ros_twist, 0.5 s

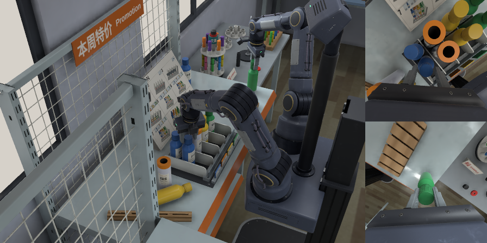R 358 -533 163, 0 1 -100, 64 -76 -1, 33. L 426 110 167, 15 -14 -98, -70 -71 0, 45. Base. Camera -113 1234 1278, 35 -69 -64, -90 -43 -2

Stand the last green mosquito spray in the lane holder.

right_twist: {linear: {x: -0.062, y: 0.148, z: 0.124}, angular: {x: 0.00, y: 0.00, z: -0.43}}
right_gripper: {position: 0.000}
left_twist: {linear: {x: -0.079, y: 0.135, z: 0.114}, angular: {x: 0.09, y: 0.18, z: 1.09}}
left_gripper: {position: 0.057}
cmd_vel: {linear: {x: 0.000, y: 0.000}, angular: {z: 0.000}}
